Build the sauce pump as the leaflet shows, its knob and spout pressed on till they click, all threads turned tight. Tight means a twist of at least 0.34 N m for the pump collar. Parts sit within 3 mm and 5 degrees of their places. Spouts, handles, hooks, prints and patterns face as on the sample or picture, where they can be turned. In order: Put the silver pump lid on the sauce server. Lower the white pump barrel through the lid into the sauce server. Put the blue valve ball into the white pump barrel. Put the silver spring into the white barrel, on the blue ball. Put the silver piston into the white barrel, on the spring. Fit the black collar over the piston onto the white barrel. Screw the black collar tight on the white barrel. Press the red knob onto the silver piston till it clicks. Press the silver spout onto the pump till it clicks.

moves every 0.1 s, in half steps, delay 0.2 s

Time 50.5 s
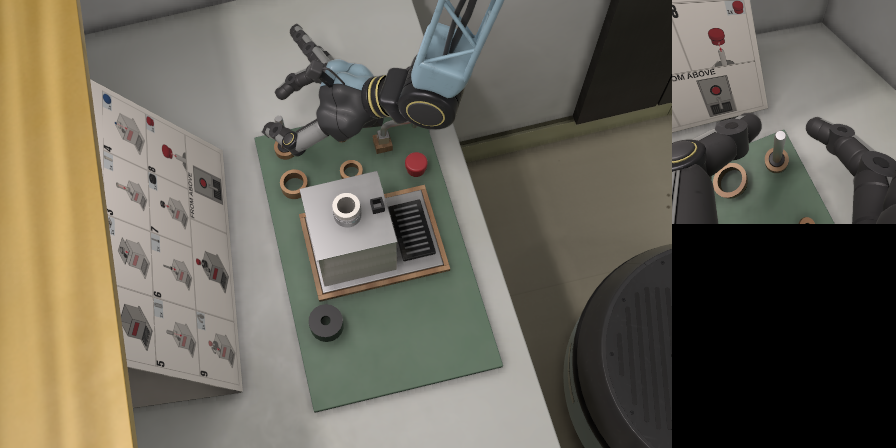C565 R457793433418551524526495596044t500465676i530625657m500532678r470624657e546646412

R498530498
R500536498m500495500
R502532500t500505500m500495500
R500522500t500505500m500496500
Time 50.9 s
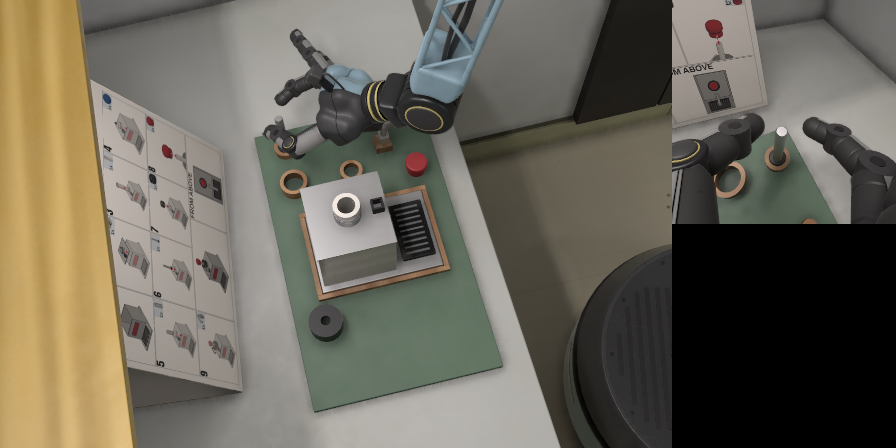C565 R457797433418551524526495596036t500469676i530625657m500528678r470624657e545649412

R502512500m500496500
R500504500t500504500m500496500
Rt500504500m500496500
Rt500504500m500496500
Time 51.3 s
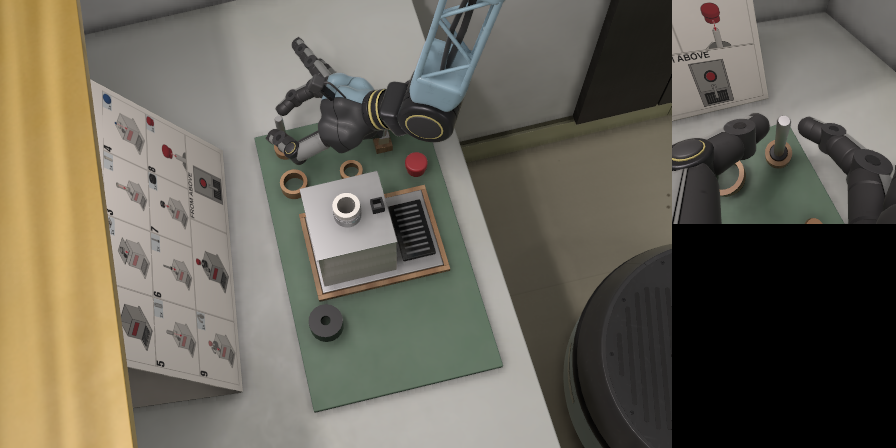C565 R457801433418551524526495596027t500474676i530625657m500524678r470624657e544654413

Rt500504500m500496500
R500500500502500500500t500504500m500496500
Rt500504500m500496500
Rt500504500m500496500
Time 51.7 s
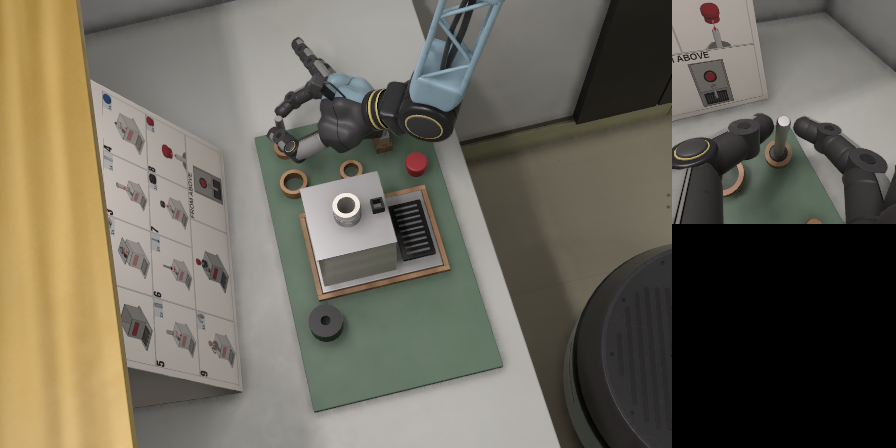C565 R457801433418551525526495596018t500478676i530625657m500519678r470624657e544654413

Rt500504500m500496500
Rt500504500m500495500
Rt500504499m500493498
R500498500t500515493i500497503m500476488r500496504
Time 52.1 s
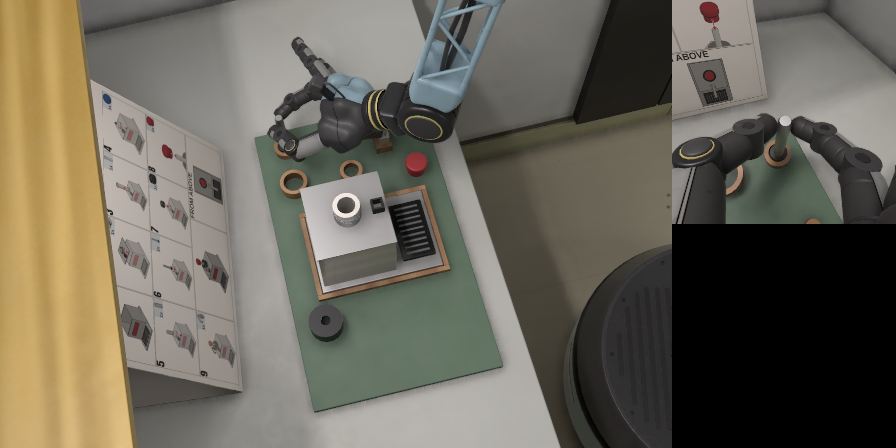C565 R457801433418551525526494596011t500482676i530625657m500516678r470624657e544654412

R500488500t500525486i500493506m500461476r500493506
R502472500t500529484i500491508m500457472r500493506
R506450491t500529484i500492507m500457472r500492506e512454488
R513436481500498500500t500528485i500492506r500492506e517436480
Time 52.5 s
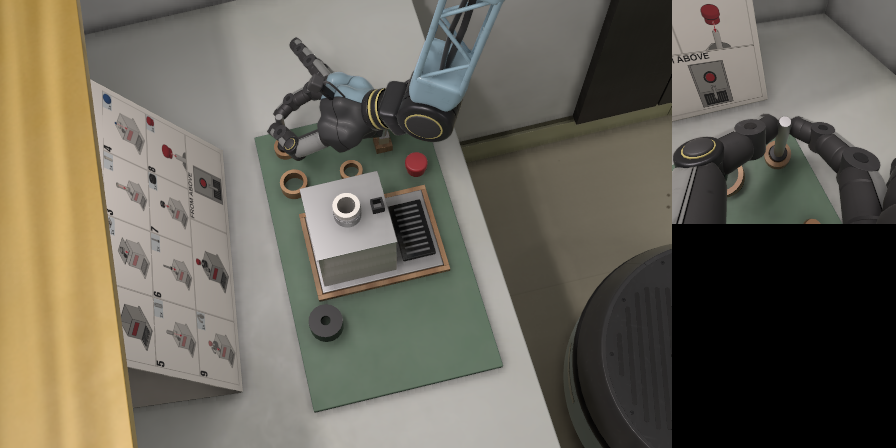C565 R457800433418551525526494596006t500484675i530621661m500514677r470620661e544653412

R521424461500494500500i500492505r500492506
R532420447500492500500i500494504r500492505
R538422435500490500500i500493504r500492505
R542426431500490500500i500492505r500492505
